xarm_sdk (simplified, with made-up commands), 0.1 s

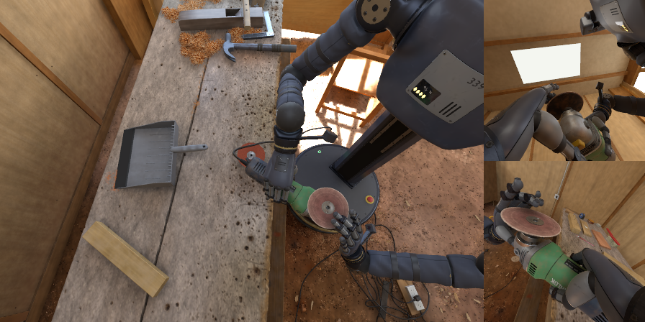R 453 -80 133, 1 25 -97, 86 50 14, 37, tips 26 21 123, 19 77 125, 3 69 125, -13 66 121, -27 86 110. L 425 37 174, 20 -96 22, 4 -21 -98, 96, tips 18 23 119, 25 -133 108, 4 -109 125, -13 -110 121, -36 -121 88. Camera 659 -17 793, -23 -31 -92, -77 63 -1
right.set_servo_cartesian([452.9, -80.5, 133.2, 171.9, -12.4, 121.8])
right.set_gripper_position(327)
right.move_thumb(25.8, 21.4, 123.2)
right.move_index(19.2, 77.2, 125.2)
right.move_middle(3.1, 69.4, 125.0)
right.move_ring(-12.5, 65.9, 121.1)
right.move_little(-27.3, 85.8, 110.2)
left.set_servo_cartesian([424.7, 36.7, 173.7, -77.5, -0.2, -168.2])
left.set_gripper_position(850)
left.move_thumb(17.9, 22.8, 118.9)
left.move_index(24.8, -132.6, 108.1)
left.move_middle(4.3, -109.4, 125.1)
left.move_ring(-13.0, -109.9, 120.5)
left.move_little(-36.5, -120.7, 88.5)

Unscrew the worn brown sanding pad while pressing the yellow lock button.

right.set_servo_cartesian([461.2, -78.1, 138.3, 169.6, -13.8, 125.8])
right.set_gripper_position(195)
right.move_thumb(22.0, 73.3, 96.2)
right.move_index(20.1, 42.0, 113.5)
right.move_middle(4.4, 54.0, 118.6)
right.move_ring(-12.5, 63.9, 120.1)
right.move_little(-26.5, 87.8, 110.2)
left.set_servo_cartesian([428.7, 36.1, 174.6, -77.5, -0.3, -183.2])
left.move_thumb(17.8, 23.1, 118.9)
left.move_index(24.8, -132.8, 108.0)
left.move_middle(4.4, -109.4, 125.0)
left.move_ring(-13.0, -109.6, 120.4)
left.move_little(-36.6, -120.8, 88.4)
